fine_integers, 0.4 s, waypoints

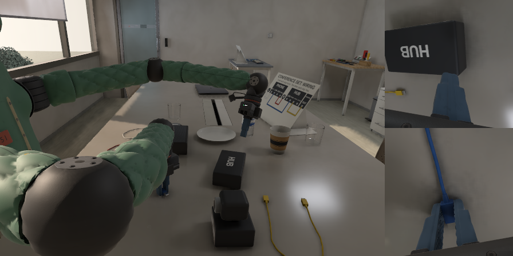R 604 20 12, 0 0 -100, 75 66 0, 15. L 909 241 128, -24 -34 -91, 53 73 -42, 0. Base. Camera 696 -714 516, 1 93 -36, 100 0 1
60403,2016,1204,-12965,-28593,33,1499,90936,24104,12806,-9095,-28041,6208,0,0,0,0

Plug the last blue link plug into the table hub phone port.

59240,4984,7977,-12553,-28767,50,0,90909,23938,12766,-9095,-28042,6205,21,-3,6,1
